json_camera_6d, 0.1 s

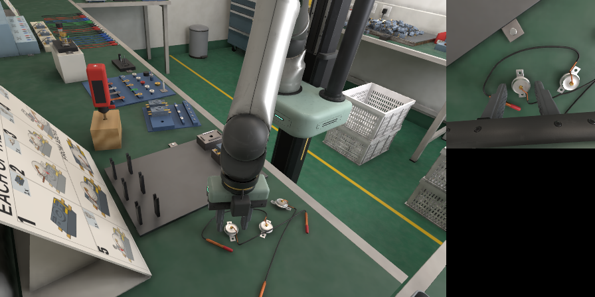R 19 159 588, -8 80 60, 99 -2 16, 42. Base. Camera 503, 8 -80 -60
{"arm": {"position": [0.019, 0.159, 0.588], "rotation": [-0.143, -0.605, 0.783, 0.986, -0.023, 0.163], "gripper": 0.042}, "base": [0.000, 0.000, 0.000]}

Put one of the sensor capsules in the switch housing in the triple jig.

{"arm": {"position": [0.018, 0.168, 0.595], "rotation": [-0.148, -0.602, 0.785, 0.986, -0.023, 0.168], "gripper": 0.042}, "base": [0.000, 0.000, 0.000]}
